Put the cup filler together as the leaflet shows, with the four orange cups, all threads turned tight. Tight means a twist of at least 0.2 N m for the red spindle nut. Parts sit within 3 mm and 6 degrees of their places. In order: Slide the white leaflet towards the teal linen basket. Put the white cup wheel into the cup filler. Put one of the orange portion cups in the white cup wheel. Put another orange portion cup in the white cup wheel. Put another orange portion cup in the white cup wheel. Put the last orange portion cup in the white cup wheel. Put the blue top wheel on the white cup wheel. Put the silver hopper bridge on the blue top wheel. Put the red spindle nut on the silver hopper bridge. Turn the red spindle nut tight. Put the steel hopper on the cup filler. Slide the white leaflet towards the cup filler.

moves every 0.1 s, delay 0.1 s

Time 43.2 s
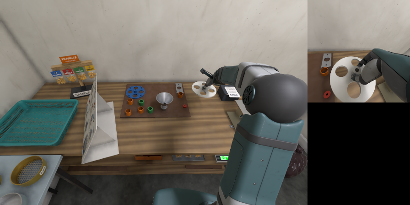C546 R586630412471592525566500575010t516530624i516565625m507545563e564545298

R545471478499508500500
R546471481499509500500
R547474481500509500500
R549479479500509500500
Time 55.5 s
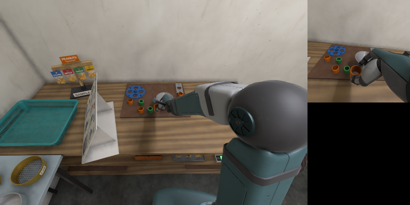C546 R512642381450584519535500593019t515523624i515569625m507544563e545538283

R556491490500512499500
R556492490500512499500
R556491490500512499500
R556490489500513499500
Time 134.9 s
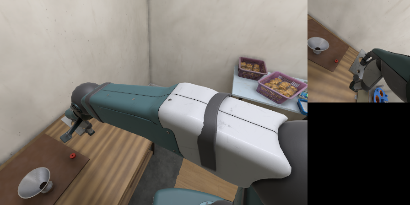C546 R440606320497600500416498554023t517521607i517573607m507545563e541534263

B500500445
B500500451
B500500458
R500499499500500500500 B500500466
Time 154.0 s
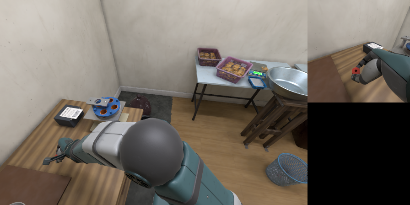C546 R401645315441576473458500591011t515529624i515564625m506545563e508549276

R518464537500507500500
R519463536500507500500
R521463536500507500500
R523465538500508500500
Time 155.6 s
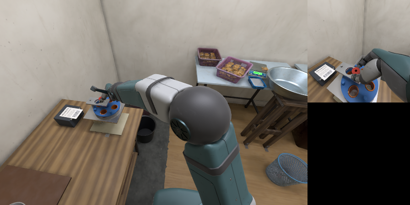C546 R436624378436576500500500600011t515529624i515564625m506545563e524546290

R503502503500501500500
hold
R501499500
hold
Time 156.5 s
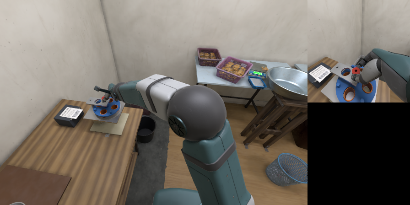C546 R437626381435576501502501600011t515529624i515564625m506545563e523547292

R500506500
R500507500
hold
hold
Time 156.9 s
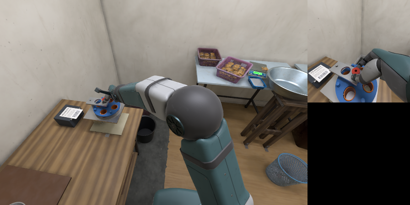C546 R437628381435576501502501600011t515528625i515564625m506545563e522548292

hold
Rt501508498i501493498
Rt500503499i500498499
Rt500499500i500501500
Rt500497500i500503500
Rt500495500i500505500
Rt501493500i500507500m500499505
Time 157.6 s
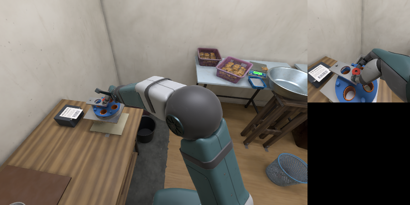C546 R437629381435576501502501600016t514525625i515567625m506545563e522548292

Rt501496500m500500506
Rm500500506
R499501500m500500506
R494502499500499500500
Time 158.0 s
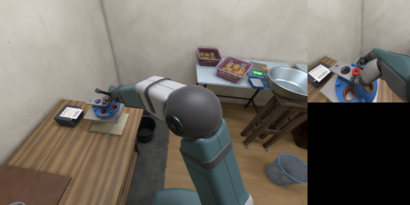C546 R437629381435576501502501600022t515521625i515572625m506544569e522548293

R489503497501497499500m500499504
R488502490501496499500m500500502
R491500484500497499500
R501499488
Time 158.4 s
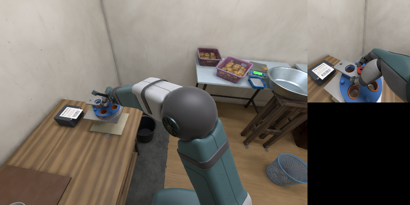C546 R433630378436577499499500600022t515521625i515573625m506543574e521548293

R510499497500501500500
R515500501500502500500
R518500499500502500500i499496500
R519500497500502500500
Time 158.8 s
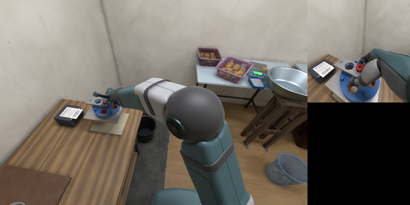C546 R437630377436577500500500600026t515521625i515580626m506544574e523546290

R518500499500502500500i500490499
R512500515500503499500i501488499
R504500530499503499500i501491499
R495501525i500499500
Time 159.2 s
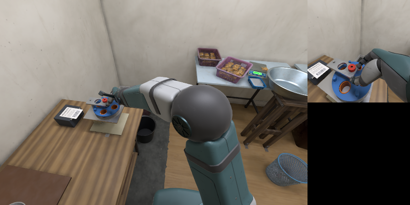C545 R442630381436577502503500600021t515521625i515570625m506544574e525546291

R489500510500499499500i500503500
R486498500501497499500
R483500502500497499500t504504500
R483501504500498499500
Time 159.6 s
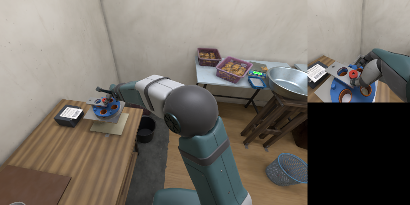C545 R437630384438578501501500600027t512516625i515572625m506544574e522549295

R485500502500498499500t505508499
R491500485501496499500t503509499
R498499470501496499500t502507499
R506498475t500501500
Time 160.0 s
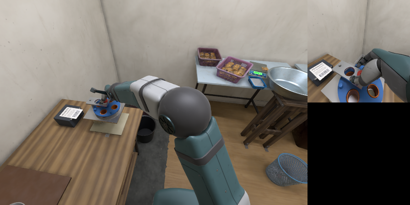C546 R433630379439579498496500600019t517524624i515572625m506544574e520549293

R512499491500500499500t499498500
R515501500t498497500
R518500500499502498500
R519500498i499494499
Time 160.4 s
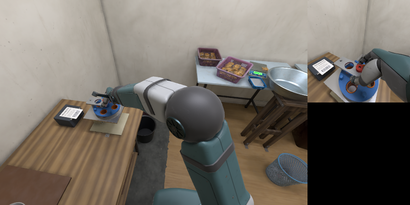C546 R437630377440580498496499600024t516522624i516579626m506544574e523547291

R517500500i499490499
R510500515500502499500i500489499
R503500531500503499500i500491499
R494501526500501499500i500499500
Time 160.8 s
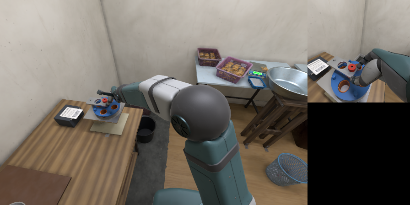C545 R442629381441581500499500600020t515522624i515570625m506544574e524546291

R488500509500498499500i500502500
R485498499500497499500i500503501
R483501501500497499500t505502501
R483501503500497499500i500501500
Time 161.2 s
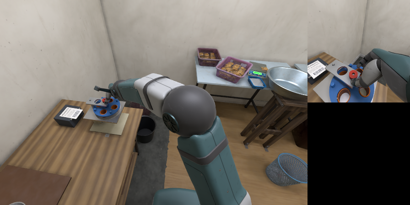C545 R437630385443582498497500600027t511516624i515572625m506544574e521550295

R485500501500497499500t506508500
R491499485500497499500t504509500
R499499469500496499500t502507499
R507499475t499501500
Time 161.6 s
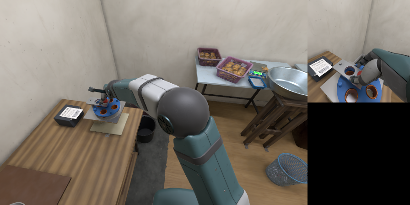C546 R432630378445583495491500600019t517524625i515572625m506544574e520549293

R513500492500500499500t498498500
R515501502500501499500t498497500
R518500501500501499500
R519500498500501499500i499494500
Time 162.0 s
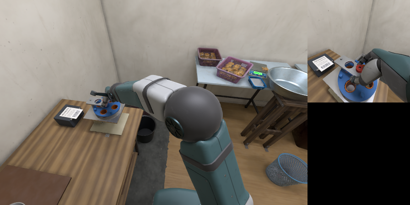C546 R437630377446584496491499600024t516522624i516579626m506544574e522547291

R517500501499502498500i499490499
R510500516499502498500i500489499
R501500531500502499500i501492499
R493501525500501499500i501500500
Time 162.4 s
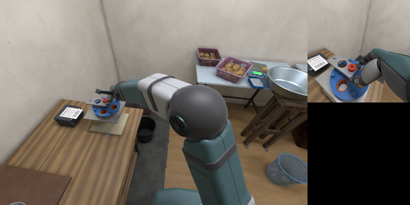C545 R442630381448585497494500600020t515522624i515570625m506544574e524547292

R488500508500498499500i500502500
R485498499501497499500i500503500
R483501500500497499500
R482501502500497499500t506505500
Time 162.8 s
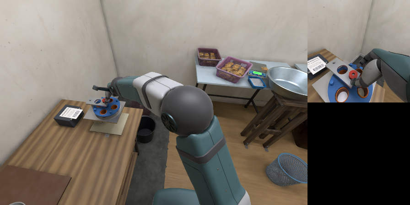C545 R436630385449586495491500600028t511515625i515572625m506544574e519551296

R484500500501497499500t507509500
R492499484501497500500t505510499
R501500469500496499500t502506499
R509499475t499500500
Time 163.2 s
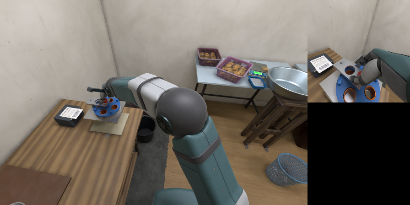C546 R432630380450587493487500599019t518523624i515572625m506544574e518552295

R513499493500500499500t498498500
R515501503500501499500t498497500
R517500502500501499500t498498500
R519499499500502499500i499495500
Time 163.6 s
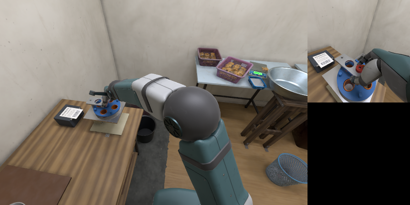C546 R437630377452587494486499599024t516522624i516578626m506544574e522548292

R517500501499502498500i499491499
R509500517499502498500i500489499
R499500532500502499500i500491499
R491501525500500499500i500499500
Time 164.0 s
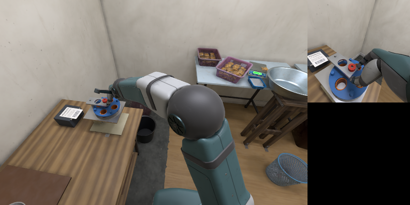C545 R441629382453588494488500599021t515521624i515571625m506544574e523547293

R487500507500498499500i500502500
R485498497501497499500
R483500498501497499500t505503500i500502500
R482501501500497499500t507505500
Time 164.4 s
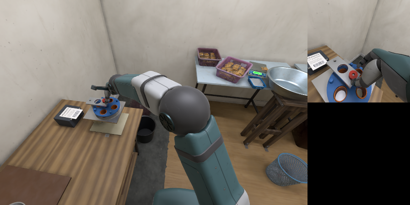C545 R436629385455589493485500599027t510516624i515571625m506544574e519551297

R484501499500497499500t508509500
R493500484501496499500t505510500
R503499469501496499500t502506500
R510498476t499500500
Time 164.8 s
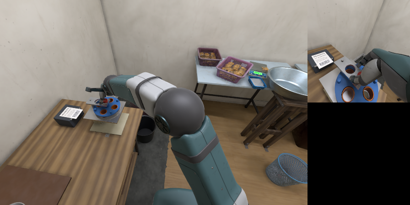C546 R432630380457590491480500598019t518523624i515572625m506544574e517552296

R513499494500500499500t498497500
R514501503500501499500
R517501503500502499500t498498500
R520500501
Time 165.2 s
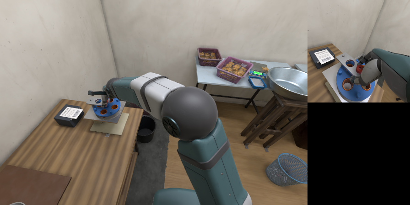C546 R437629377458590492480499598024t516522624i516578626m506544574e521548292

R518500503499501498500i499491500
R508500517499502498500i500490500
R497500531500502499500
R489501524500500499500i500499500
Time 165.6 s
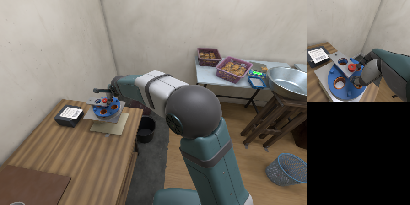C545 R441629382460591493482500598021t515521624i515571626m506544574e522548294

R488500506500498499500i500502500
R492498497t502502500
R496500499501499500500t505503500
Rt507504500
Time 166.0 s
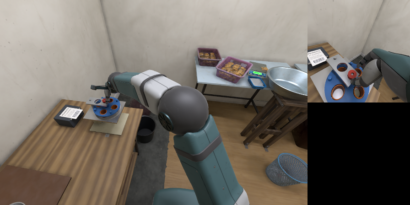C546 R438629385461592492480500598025t510518624i515572626m506544574e519552297

R499500501t507506500
R497500501t508507500
R492500500500499500500
R487500499500498499500t508509500
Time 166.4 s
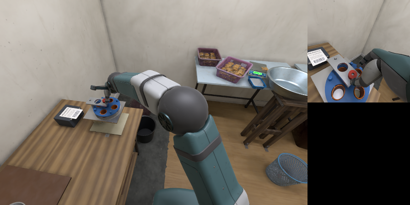C545 R436630385462592492479500598027t512516625i515572626m506544574e518552298

R483500500500497499500t508511499
R485500498501497499500t506512499
R494500483501496499500t502510498
R504499469500496499500t498501500
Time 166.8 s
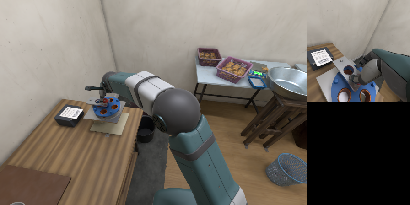C546 R432630381464593490474500597016t520527624i515572626m506544574e517553297

R511498477t496496500
R514500494500500499500t496494501
R515501504500501499500t497496500
R517500505500502499500
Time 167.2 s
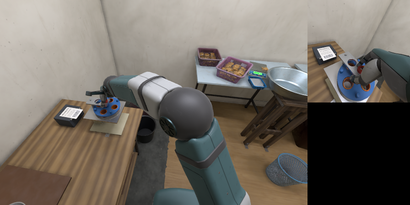C546 R436629376465593490473500596021t517523624i516574626m506544574e520549293

R520500503
R518500504500501498500i499492498
R507500518500501498500i500490498
R495500531i500493499
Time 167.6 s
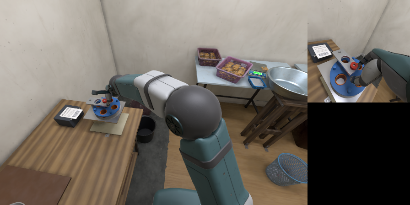C545 R442629379466594491475500597022t516522624i515573625m506544574e522548293

R488501523500500499500i500499500
R486500505500498499500i500502501
R485498495501496499500
R483500496501496499500
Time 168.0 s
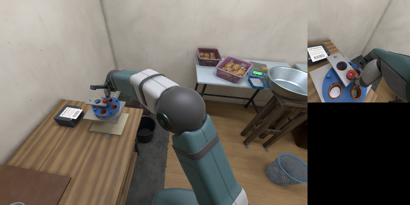C545 R437629385468594491473501596024t510519624i515572625m506544574e518553299

R482501498501497499500t508505500
R484501496501497500500t508509500
R495500482501496499500t506511500
R507499469500496499500t502506500
